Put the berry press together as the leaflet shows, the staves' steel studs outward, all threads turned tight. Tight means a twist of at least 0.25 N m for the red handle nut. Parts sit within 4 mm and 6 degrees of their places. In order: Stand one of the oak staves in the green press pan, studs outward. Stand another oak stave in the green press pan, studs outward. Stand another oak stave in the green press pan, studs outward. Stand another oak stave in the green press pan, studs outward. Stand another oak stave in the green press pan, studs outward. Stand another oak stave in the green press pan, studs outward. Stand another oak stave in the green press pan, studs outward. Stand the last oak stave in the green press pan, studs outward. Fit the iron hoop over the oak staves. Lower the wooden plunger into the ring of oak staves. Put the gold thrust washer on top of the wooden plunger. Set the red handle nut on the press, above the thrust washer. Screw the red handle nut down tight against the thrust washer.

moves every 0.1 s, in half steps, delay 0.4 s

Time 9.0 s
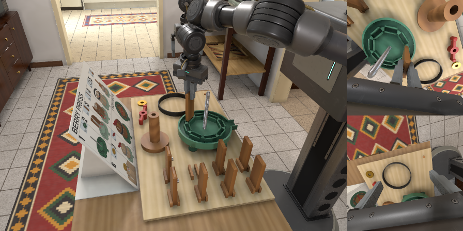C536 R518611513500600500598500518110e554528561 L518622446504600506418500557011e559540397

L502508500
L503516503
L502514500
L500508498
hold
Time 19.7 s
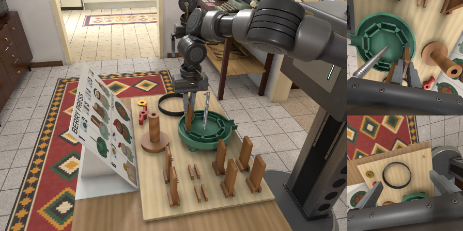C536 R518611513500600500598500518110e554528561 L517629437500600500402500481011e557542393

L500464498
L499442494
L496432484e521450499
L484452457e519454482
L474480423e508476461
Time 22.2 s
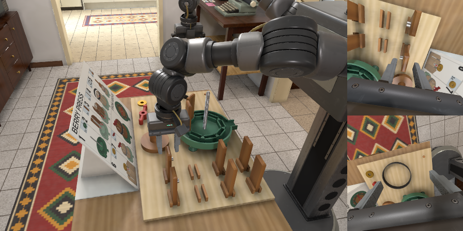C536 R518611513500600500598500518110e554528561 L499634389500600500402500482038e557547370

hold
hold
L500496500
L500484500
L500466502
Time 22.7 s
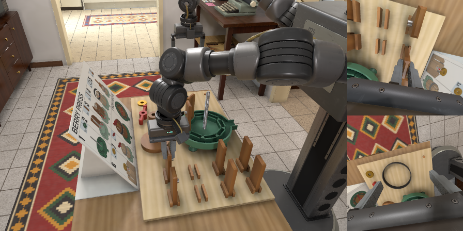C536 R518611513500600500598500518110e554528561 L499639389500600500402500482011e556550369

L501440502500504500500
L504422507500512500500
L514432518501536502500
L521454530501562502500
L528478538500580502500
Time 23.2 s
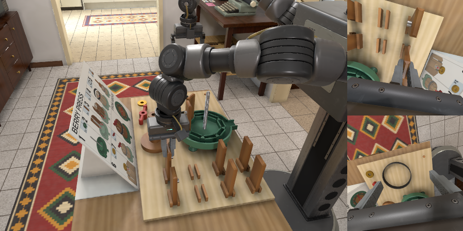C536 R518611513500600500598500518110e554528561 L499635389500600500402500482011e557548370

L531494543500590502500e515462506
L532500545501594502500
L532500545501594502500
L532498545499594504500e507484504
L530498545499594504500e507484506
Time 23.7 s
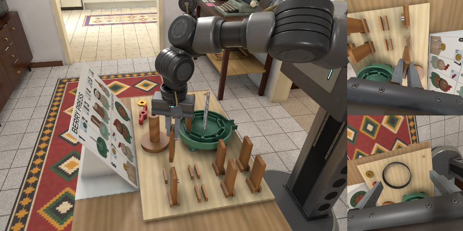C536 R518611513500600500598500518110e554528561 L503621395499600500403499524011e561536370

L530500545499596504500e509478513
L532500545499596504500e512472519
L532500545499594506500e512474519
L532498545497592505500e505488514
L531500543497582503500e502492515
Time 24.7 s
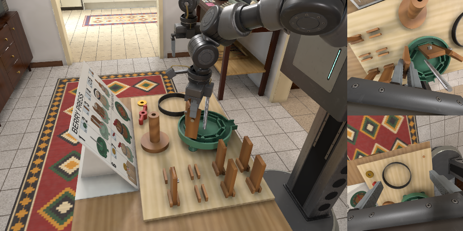C536 R518611513500600500598500518110e554528561 L520621419495600503540499592011e566524377

L500500498
hold
L500500500
L500508500
L500516500
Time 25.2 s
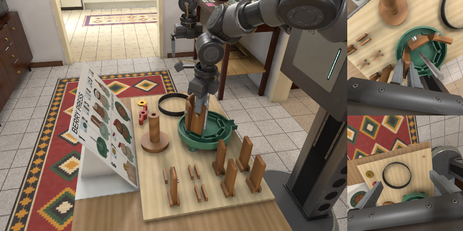C536 R518611513500600500598500518110e554528561 L525622425495600504556500583011e566523380

L500516500
L500510500
L502504499
L503500497
L500504498498500500500
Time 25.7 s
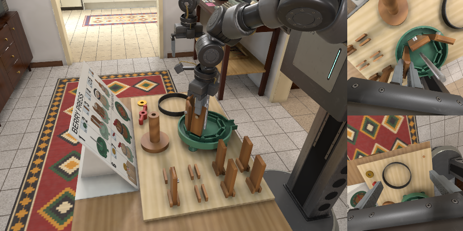C536 R518611513500600500598500518110e554528561 L525624425495600504556500583011e566524380

L498510501497500495500
L495514505494500492500
L495516505494500492500
L495512503
L498506501498500500500
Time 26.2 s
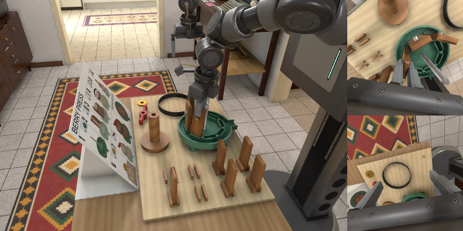C536 R518611513500600500598500518110e554528561 L525626425495600504557500583011e565525380

L500502498
L500502498
hold
hold
L500502500500500500513
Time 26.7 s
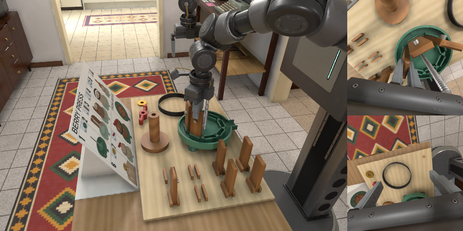C536 R518611513500600500598500518110e554528561 L523629426500600500556500583011e563528385

hold
hold
hold
hold
hold
L500490500500500500514
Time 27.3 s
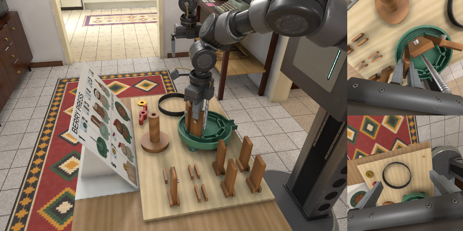C536 R518611513500600500598500518110e554528561 L523629426500600500556500583013e563528385

L500474498
L501452496500502500500
L503434495500504500500
L515440479500516500500
L530468452500536500500
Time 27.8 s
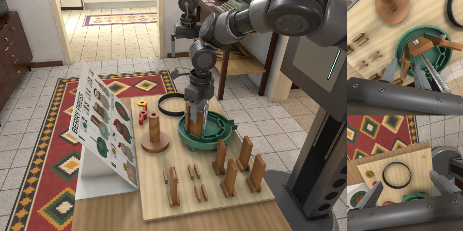C536 R518611513500600500598500518110e554528561 L523628426500600500556500583038e563528385

L543492424500556498500
L554506404500572498500e529482408
L556528405500572500500e517508397
L549554417500564500500e499540403
L535562441498546500500e489550429
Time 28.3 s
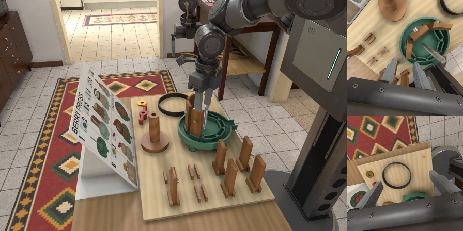C536 R518611513500600500598500518110e554528561 L528616419499600500571501570038e569518380

L521550464499528498500
L510528484500514500500
L505510495500506500500
hold
L500500500
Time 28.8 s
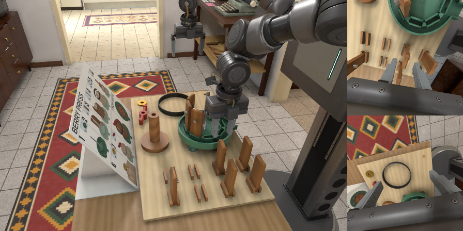C536 R518611513500600500598500518110e554528561 L540626398500600500597500522038e572522356

hold
hold
hold
hold
L500500502
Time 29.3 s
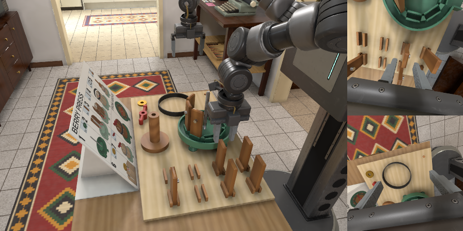C536 R518611513500600500598500518110e554528561 L541629397500600500598500518038e571525354

hold
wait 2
L500526500
L500552500e476552490
L500550500e476554488
L500532498500500500462
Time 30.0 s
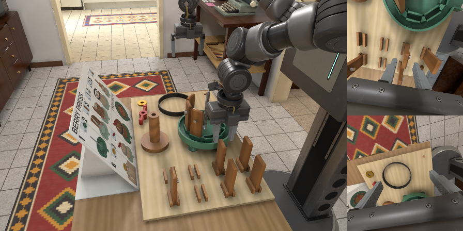C536 R518611513500600500598500518110e554528561 L541629397500600500598500518038e571525354

L500514498
hold
hold
hold
L500500500
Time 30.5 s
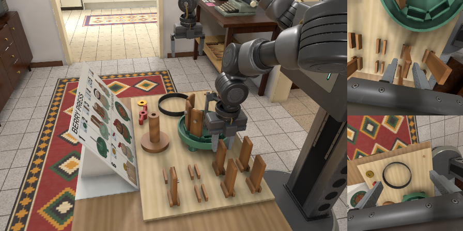C536 R518611513500600500598500518110e554528561 L541639397500600500598500518028e567534352

L500496500
L500482500
L502464500
L503438505500496502500
L502420515500490502500
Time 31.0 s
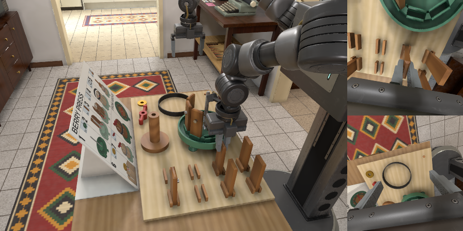C536 R518611513500600500598500518110e554528561 L541639397500600500598500518011e567534352

L508432541500472500500
L513460571500454500500
L519484597500436502500e482490572
L521496614501424504500
L517500622501418504500
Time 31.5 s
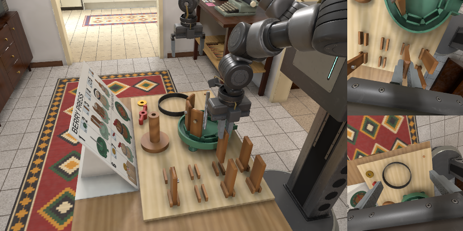C536 R518611513500600500598500518110e554528561 L541625399499600500597501524011e571526352

L512500627503416505500
L502500624503416505500
L493500622503418505500
L484500607503426503500
L477500585505436503500e499516578
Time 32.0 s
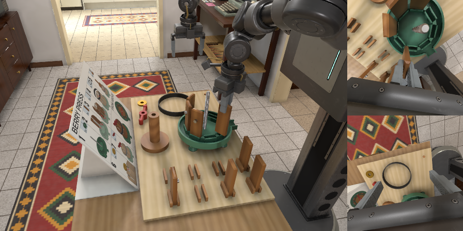C536 R518611513500600500598500518110e554528561 L546621428497600499562503578011e566524372

L459500550505444505500
L442500517503454505500
L443504498501474502500
L456506495502490500500
L476504498
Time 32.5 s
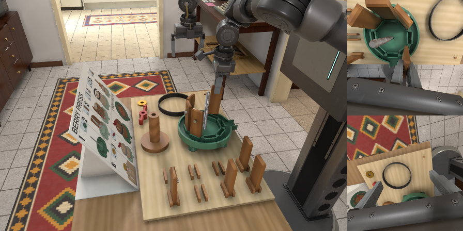C536 R518611513500600500598500518110e554528561 L542621456494600499499501600011e563530399

hold
hold
hold
hold
L500508498
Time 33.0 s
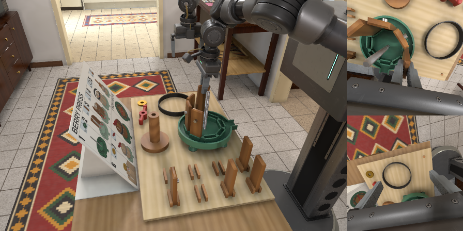C536 R518611513500600500598500518110e554528561 L531622456494600499481500598011e562534404

L502516499498500500500
L502514499
L500508500
L502504500
L504502499
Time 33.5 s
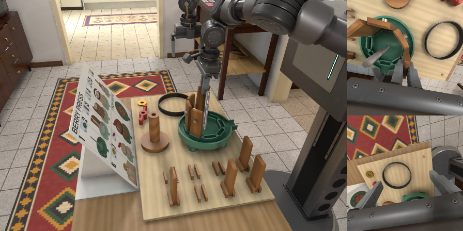C536 R518611513500600500598500518110e554528561 L531624456494600499482500598011e562534404

L500504498500500498500
L496510499501500494500
L494514499502500492500
L492516498502500492500
L494512499501500494500
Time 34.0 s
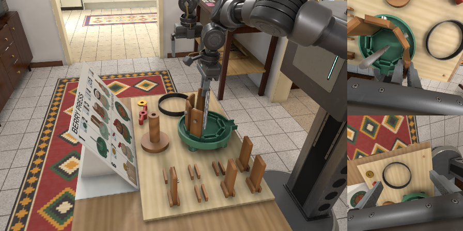C536 R518611513500600500598500518110e554528561 L532625456494600498481501598011e562536404

L498506500
L500502500
L500502500500500500500
hold
hold
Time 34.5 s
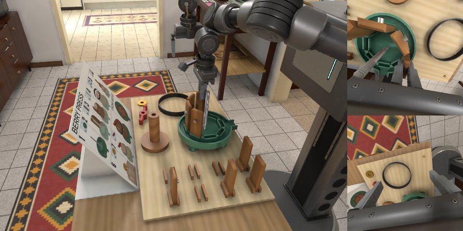C536 R518611513500600500598500518110e554528561 L530629456500600500482500598011e560539405

L500502500500500500513
hold
hold
hold
L500490498500500500514
